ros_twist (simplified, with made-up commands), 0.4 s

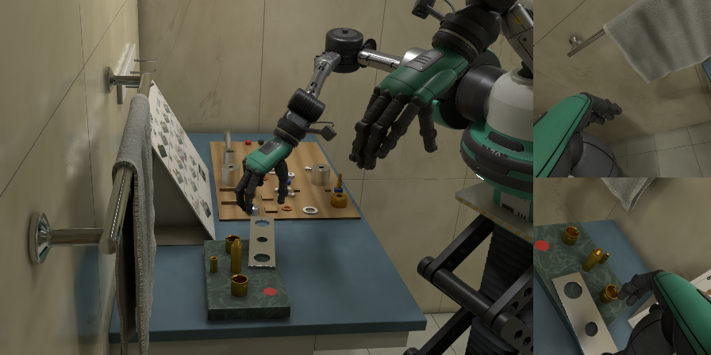R 519 -231 120, 0 1 -100, 99 12 0, 70, tips 15 4 124, 24 89 125, 6 89 125, -11 40 66, -21 39 59. L 560 206 403, 0 0 -100, -100 0 0, 96, tips 15 12 123, 21 -106 124, 4 -106 125, -13 -107 122, -28 -104 102. Base. Camera 1053 780 669, -43 -81 -39, -89 45 5

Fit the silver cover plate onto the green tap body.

right_twist: {linear: {x: -0.020, y: -0.040, z: -0.030}, angular: {x: -0.02, y: 0.00, z: -1.11}}
right_gripper: {position: 0.070}
right_thumb: {thumb_x: 0.000, thumb_y: 0.000, thumb_z: 0.000}
right_index: {index_x: 0.000, index_y: 0.000, index_z: 0.000}
right_middle: {middle_x: 0.000, middle_y: 0.000, middle_z: 0.000}
right_ring: {ring_x: 0.003, ring_y: 0.000, ring_z: 0.000}
right_little: {little_x: 0.000, little_y: 0.000, little_z: 0.000}
left_twist: {linear: {x: 0.000, y: 0.000, z: 0.000}, angular: {x: 0.00, y: 0.00, z: 0.00}}
left_gripper: {position: 0.096}
left_thumb: {thumb_x: 0.000, thumb_y: 0.000, thumb_z: 0.000}
left_index: {index_x: 0.000, index_y: 0.000, index_z: 0.000}
left_middle: {middle_x: 0.000, middle_y: 0.000, middle_z: 0.000}
left_ring: {ring_x: 0.000, ring_y: 0.000, ring_z: 0.000}
left_little: {little_x: 0.000, little_y: 0.000, little_z: 0.000}
cmd_vel: {linear: {x: 0.000, y: 0.000}, angular: {z: 0.000}}
